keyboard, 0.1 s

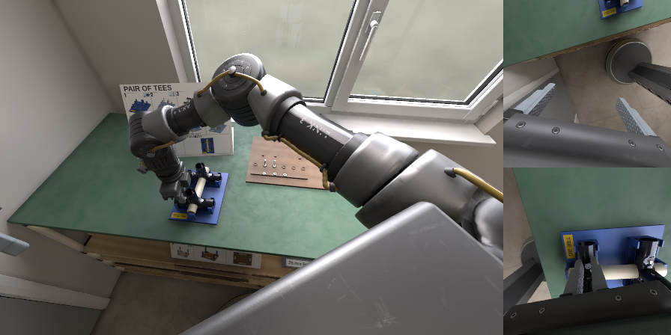R -232 578 346, 0 100 0, -4 0 100, 14. L -420 321 135, 0 100 0, 82 0 -57, 110. Base. Camera 655, 0 77 63, 100 0 0

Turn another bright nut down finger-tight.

R> d1 f1 w1 e1 x5
